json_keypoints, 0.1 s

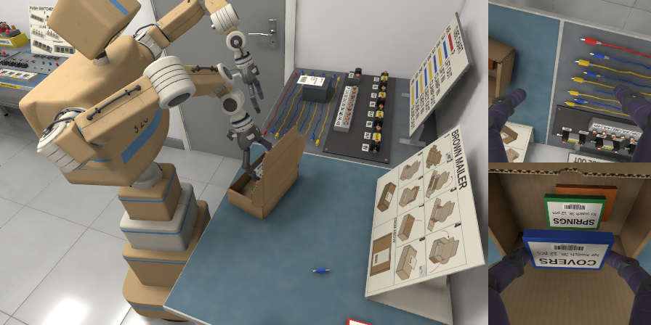R 474 -82 958, 37 -23 -90, 52 86 -1, 79, tips 0 -50 146, 0 46 147. L 444 199 1020, 30 -14 -94, 4 99 -13, 97, tips 0 57 146, 0 -56 147. Base. Camera 540 -775 1643, -13 72 -69, 99 11 -8
{"right": {"points": [430.1, -53.9, 1065.6, 448.7, -124.2, 958.0, 499.9, -39.3, 957.1], "thumb": [0.0, -50.0, 146.3], "index": [0.0, 45.8, 146.5]}, "left": {"points": [408.2, 215.5, 1133.1, 447.0, 256.6, 1012.2, 442.0, 141.2, 1027.6], "thumb": [0.0, 56.7, 145.8], "index": [0.0, -56.5, 146.7]}, "base": [0.0, 0.0, 0.000]}

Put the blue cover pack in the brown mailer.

{"right": {"points": [430.8, -53.1, 1022.4, 454.6, -116.6, 914.7, 497.9, -43.9, 914.6], "thumb": [0.0, -34.6, 145.5], "index": [0.0, 22.9, 143.6]}, "left": {"points": [408.2, 215.0, 1133.2, 447.0, 256.3, 1012.3, 441.9, 140.6, 1027.6], "thumb": [0.0, 56.8, 145.7], "index": [0.0, -56.9, 146.3]}, "base": [0.0, -0.3, 0.001]}
